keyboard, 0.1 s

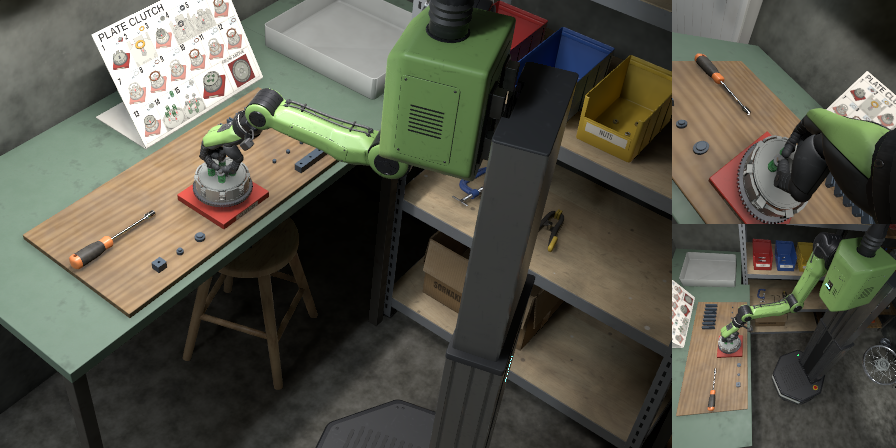R -207 1352 1589, 0 100 0, -92 -1 39, 0, tips 17 34 107, 19 54 108, 6 45 70, -10 41 62. Base. Camera 2317, 3 69 73, 100 -4 0

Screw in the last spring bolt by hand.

> z2 thumb 0 -1 0 index -1 3 1
